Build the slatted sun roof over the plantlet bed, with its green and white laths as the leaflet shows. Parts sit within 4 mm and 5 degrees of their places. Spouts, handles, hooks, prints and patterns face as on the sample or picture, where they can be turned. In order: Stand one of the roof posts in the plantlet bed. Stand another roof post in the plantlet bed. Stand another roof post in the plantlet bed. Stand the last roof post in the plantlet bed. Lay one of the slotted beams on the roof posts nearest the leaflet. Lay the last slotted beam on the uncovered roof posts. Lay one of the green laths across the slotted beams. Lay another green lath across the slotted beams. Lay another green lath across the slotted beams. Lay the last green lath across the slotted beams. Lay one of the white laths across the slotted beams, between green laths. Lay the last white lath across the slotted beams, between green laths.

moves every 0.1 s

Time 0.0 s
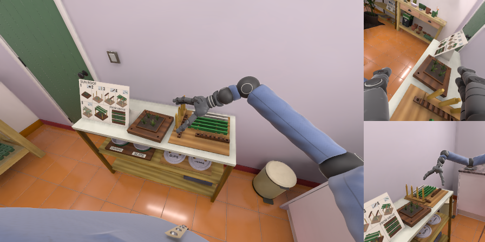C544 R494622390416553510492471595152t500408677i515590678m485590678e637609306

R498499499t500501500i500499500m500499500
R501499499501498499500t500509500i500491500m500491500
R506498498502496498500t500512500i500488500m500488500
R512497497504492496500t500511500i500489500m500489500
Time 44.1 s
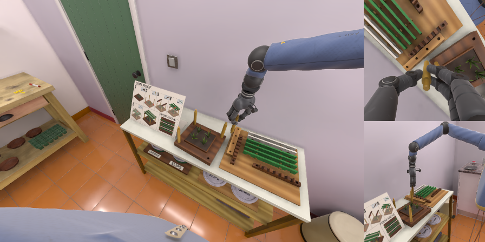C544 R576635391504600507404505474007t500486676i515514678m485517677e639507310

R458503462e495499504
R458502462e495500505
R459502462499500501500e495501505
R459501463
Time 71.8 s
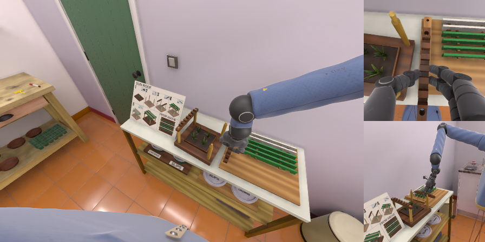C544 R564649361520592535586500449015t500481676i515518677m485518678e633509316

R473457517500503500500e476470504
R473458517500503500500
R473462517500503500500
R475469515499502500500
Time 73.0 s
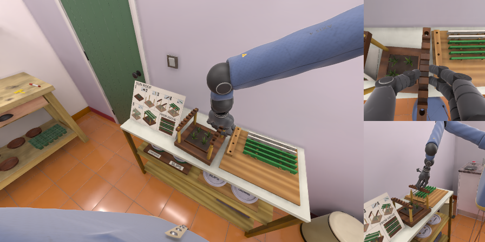C544 R548629371523592533582500443015t500480676i515518677m485518678e617494320

R500504500
R500508500
R499509500
R498509500
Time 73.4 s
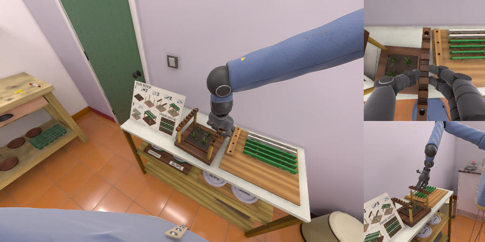C544 R549632371523592533582500443015t500480676i515518677m485518678e617497322

R498508499t500521490i500484494m500483493
R498508499t500518492i500487495m500485494
R498509500500500501500e502507502
R498509500e500509503
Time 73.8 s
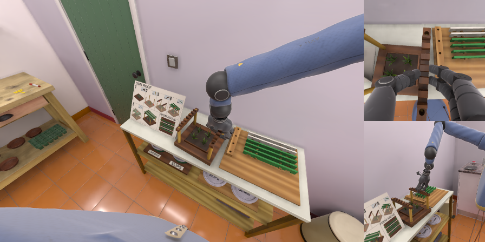C544 R549637371522592533582500443016t500480676i515518678m485518677e617500323

R498508500e499510504
R498508500
R498504500
Rt500521491i500484494m500483494
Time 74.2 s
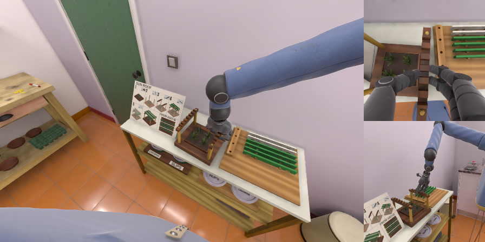C544 R548640372522592533582501443016t500480676i515518677m485518677e617502324

Rt500524489i500482493m500481493
Rt500526488i500480492m500479492
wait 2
Rt500514495i500490497m500489497
R499501500t500499500i500499500m500499500
Rt500498500i500501500m500501500
R499500499t500497500i500503500m500503500
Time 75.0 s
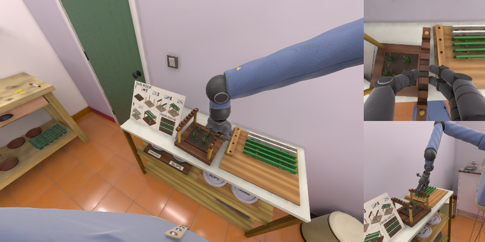C544 R548640372522592533582501443019t500478676i515519678m485519678e617502324

R498499499t500497500i500504500m500504500
R498496499t500495500i500507500m500507500
R496488496t500495500
R495479493500501500500
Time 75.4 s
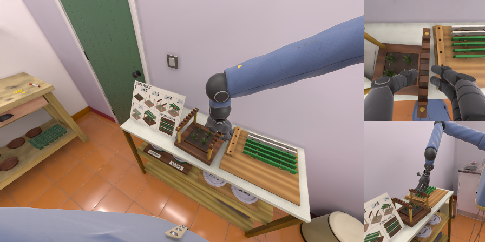C544 R548636370522592533582501443031t500473676i515526678m485526678e617500323

R500470492500504500500e500473487
R508467493499507501500t500504500i500496500m500496500e498460480
R520478496499511503500e511472478
R530496499499516505500e529497481
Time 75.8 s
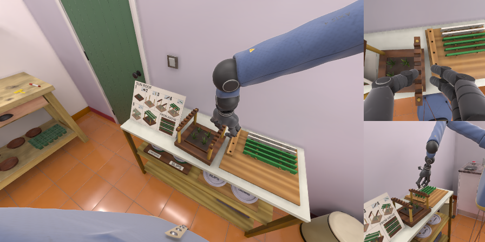C544 R554626368523593529574503433026t500475676i515523678m485523678e618487316

R537509502498518506500t500504500i500496500m500496500e534514485
R538514504498518505500t500504500i500496500m500496500
R537515504499517505500t500504500i500496500m500496500
R536514503499517505500t500506498i500496499m500496499
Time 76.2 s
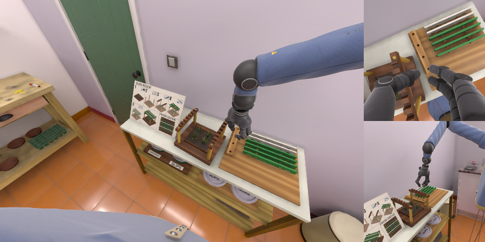C544 R569632369521595522555506417018t500479676i515520678m485520678e632494310

R536514502499518505500t500501500i500498500m500498500
R537515502499518505500t500507497i500494498m500495498e528519485
R537516502499517505500t500498501i500501500m500501500
R537515503499517504500t500505499i500496499m500496499
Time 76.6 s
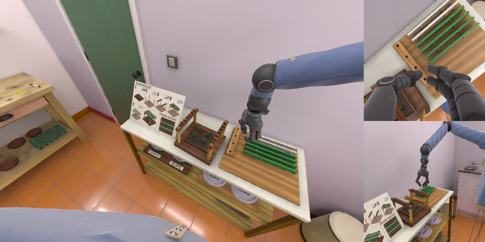C544 R588640371518597513527508404011t500483675i515516677m485517677e645502303

R538516503499518504500t500496502i500503501m500503501
R537515503499517505500t500502500i500498500m500498500
R537514503499517505500t500496501i500502501m500502501
R537515502499518505500t500498501e521519483
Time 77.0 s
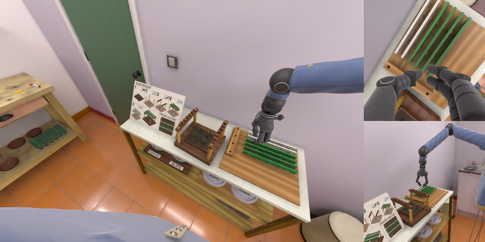C544 R605648372513599507500507400012t500482676i515516677m485517677e655511296

R537515502499518505500i500502501m500502501e519518484
R537515503499517504500
R538516503499518505500
R538517503500518505500
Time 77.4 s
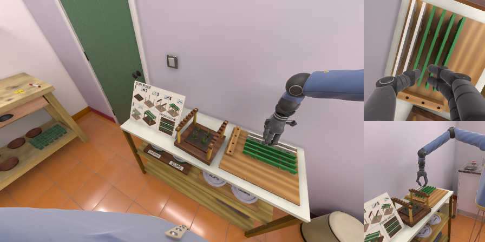C544 R622655373506600502472503404015t500481677i515518678m485518678e663519289

R537520502500517504500
R534522502499516504500
R524522501499512503500e507520496
R513518501500506501500
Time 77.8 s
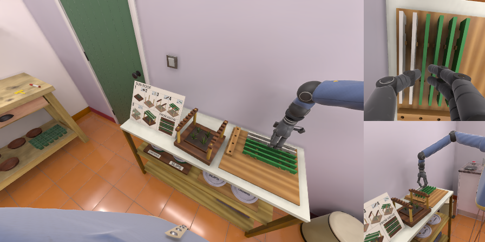C544 R635666374500600500453500412015t500481677i515518678m485518678e668528284

R504510500501502500500
R499502499501501500500
R499499499
hold
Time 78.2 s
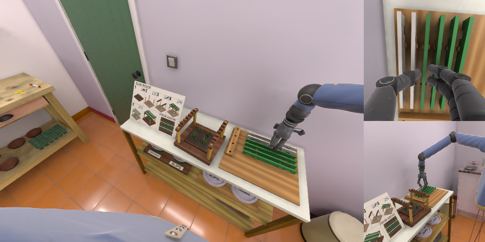C544 R636668374500600500451500413015t500481677i515518678m485518678e669530284

hold
hold
R498504500
R498511499
R499514499
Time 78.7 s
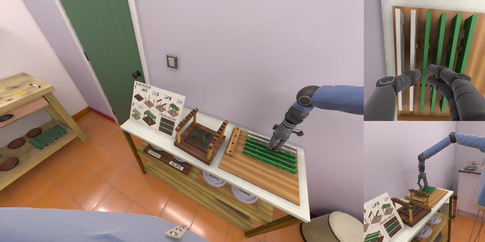C544 R636671374500600500451500413015t500481677i515518678m485518678e669532284

R500511500t500504500i500496500m500496500
R499506499t500505500i500495500m500495500
R498503499t500504500
Rt500501500i500501500m500501500
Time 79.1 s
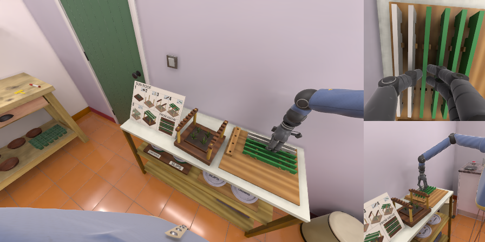C544 R636674374500600500451500413007t500484677i515514678m485514678e669534285

Rt500510495i500494497m500494497
Rt500519490i500486494m500486494
Rt500526486i500480491m500480491
hold
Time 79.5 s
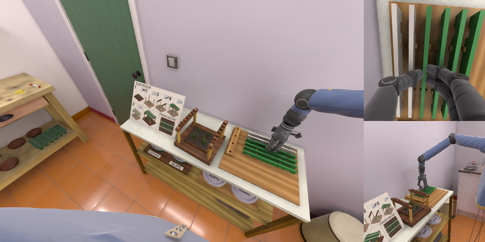C544 R636674374500600500451500413004t500486675i515513677m485513677e669534285

hold
R498494499
R498485499
R499470499e500482495
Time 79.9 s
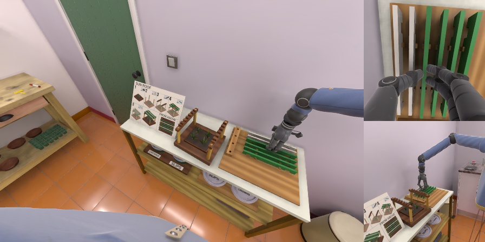C544 R636671374500600500451500413004t500487675i515513677m485513677e669533284

R499456499
R497447500
R495445501
R489447504
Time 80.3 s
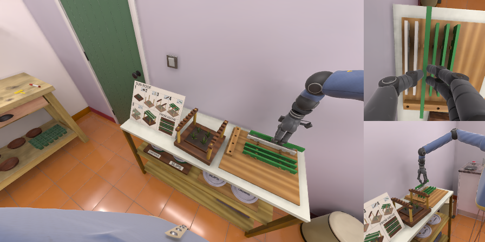C544 R635654374500600501451501413004t500487675i515513677m485513677e669521280

R478452506e489475506
R466462510499501499500e484479515
R455473514500502499500e481487523
R449483515e480494527
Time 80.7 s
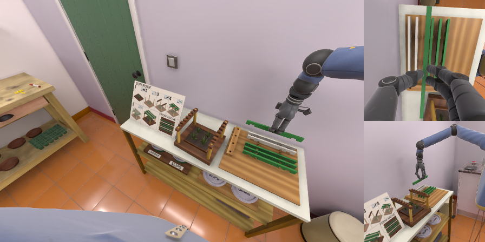C544 R625635378501600501450501413004t500487675i515513677m485513677e663511285

R448488515500501500500e478496529
R448490516500502500500e477498529
R447490516e475498530
R447490515501501500500e474498529
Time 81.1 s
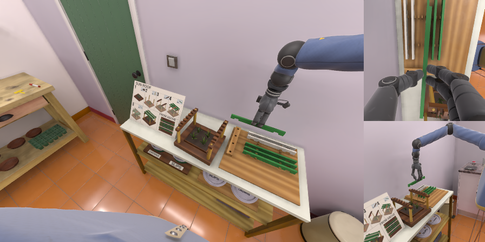C544 R599630386501600501448502414004t500487675i515513677m485513677e653508297

R447490515501501500500e473500529
R448491515501501500500e472500528
R448491516501502500500e470499528
R447491516e466496528
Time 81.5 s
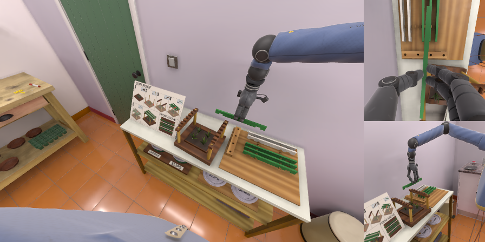C544 R577626393502600502446503416004t500487675i515513677m485513677e640507310

R447491515500501500500e459484526
R448490515500502500500e458484524
R447490515501502500500e462494523
R449494514e464502523
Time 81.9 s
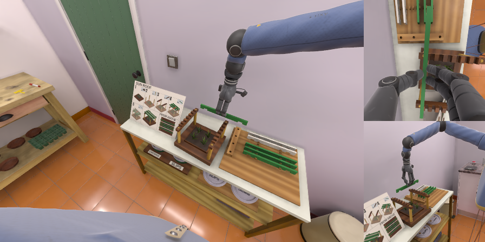C544 R554623399502600502444503417004t500487675i515513677m485513677e621501321

R453497514501501500500e466504521
R466502510
R482508505
R494508501
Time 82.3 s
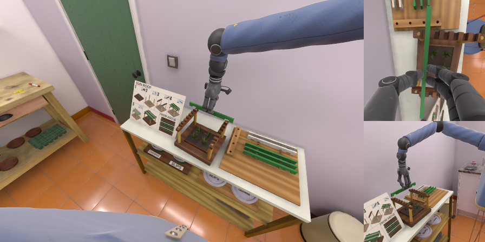C544 R540624404502600503444504418004t500487675i515513677m485513677e610503328

hold
R499500499
hold
hold
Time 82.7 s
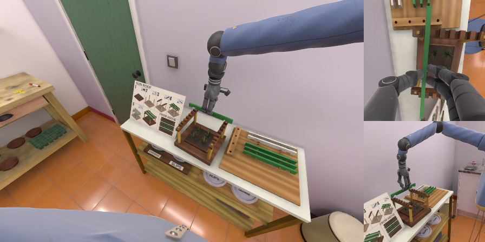C544 R539625404502600503444504418004t500487675i515513677m485513677e610504328

hold
hold
hold
hold
R500498499
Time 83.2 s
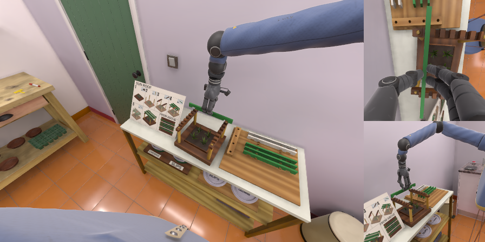C544 R539625404502600503444504418004t500487675i515513677m485513677e610504328

hold
R499499499
hold
Rt500523488
hold
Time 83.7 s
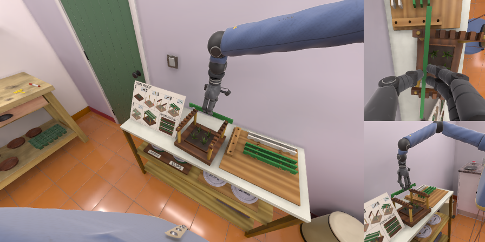C544 R539625404502600503444504418004t500487675i515513677m485513677e611504328

R499503499
R499508499
R499511500
R498511500500500501500
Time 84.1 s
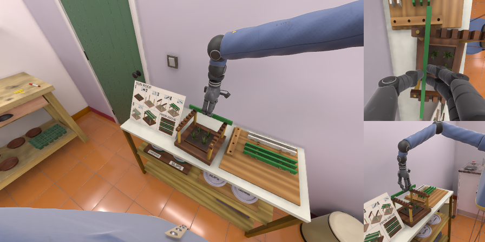C544 R540629404502600503444503418004t500487675i515513677m485513677e611506329

R498512500
R499513499
R499512499
R499510500
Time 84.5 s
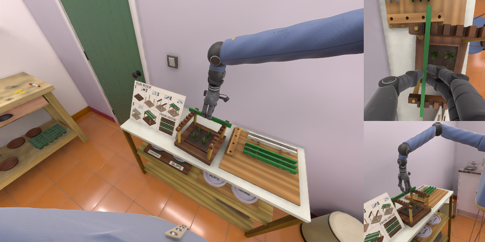C544 R540635404501600503444503418004t500487675i515513677m485513677e611510330

hold
R499501499
hold
hold
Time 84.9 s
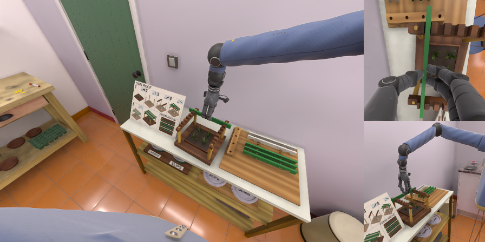C544 R540636404501600503444503418004t500487675i515513677m485513677e612511330

Rt500517492i500486494m500486494
R498500499t500505498i500496499m500496499
R498499499t500499500i500501500m500501500
R499499499t500498500i500502500m500502500
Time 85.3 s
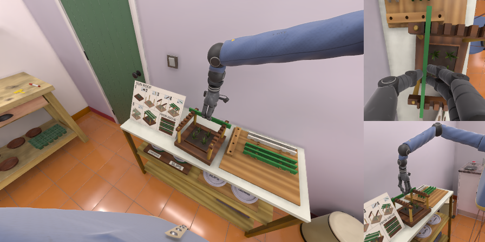C544 R540635404501600503444503418007t500485676i515514677m485514677e612511330

R499499499t500497500i500503500m500503500
R499498499t500496500i500504500m500504500
Rt500493500i500506500m500506500
R498496500i500505501m500505501
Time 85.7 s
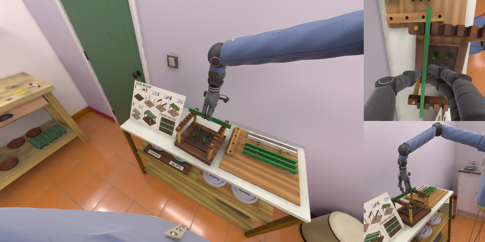C544 R540635404501600503444503418017t500479676i515519677m485519677e612511330

R498488500t500496501i500504501m500504501
R500479499t500502501i500498501m500498501e498488497
R509471495t500505499i500496499m500496499e505482491
R519469491t500502500i500497500m500497500e514481485
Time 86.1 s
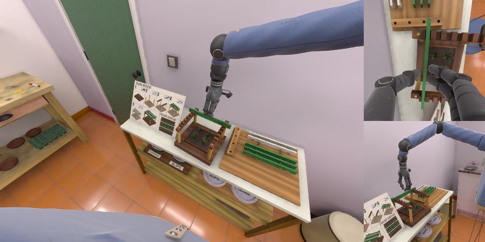C544 R543626403501600503444503418016t500480676i515518678m485518678e613505327

R532481486499499500500t500507498i500494498m500494498
R542495482t500514495i500489496m500489496
R546505481499499500500t500502500i500498500m500498500
R545509481499498500500t500495502i500504502m500504502
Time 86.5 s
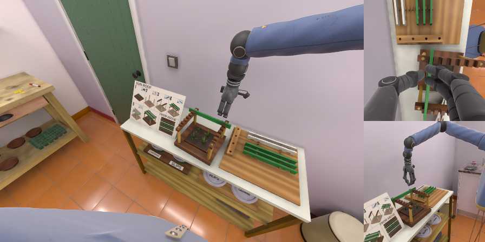C544 R561624395501600502445502417002t500488674i515512676m485512676e627502318

R544510480e533504477
R544509480500499500500e532503476
R544508481500499500500e532505475
R545509481499499500500e530506475
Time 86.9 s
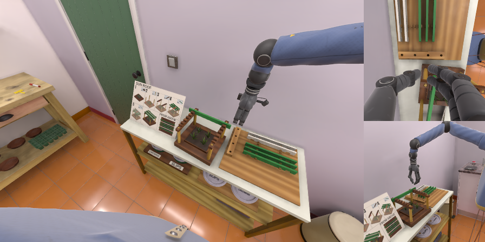C544 R581629387500600502447502415014t500481676i515518678m485517678e642503307

R545510481499498500500
R545509481
R545509480499499499500
R544509481499499499500e524506474
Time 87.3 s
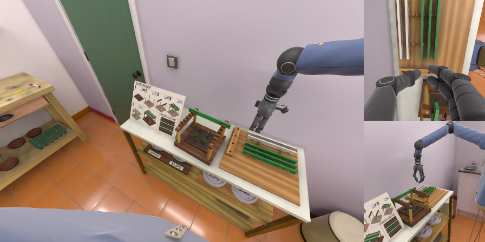C544 R599633380500600501448501414014t500481676i515518678m485518678e654506294

R544509481500499500500e523505473
R544510481500499500500
R544513481499498499500
R541519482
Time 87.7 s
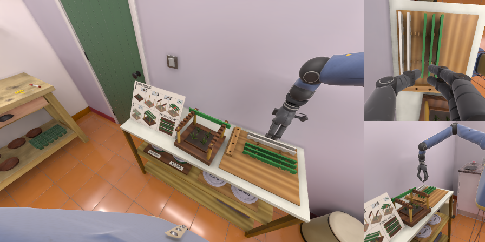C544 R622640371500600500451500413014t500481676i515518678m485518678e664509283

R533528486500499500500e515518485
R525538489e512523492
R515544493e507528502
R505544497e503528508
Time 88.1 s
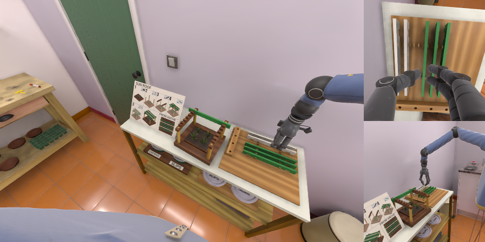C544 R632658367499600500451500413015t500481676i515518678m485518678e669517279

R500536498500500499500
R499522500
R499511499
hold
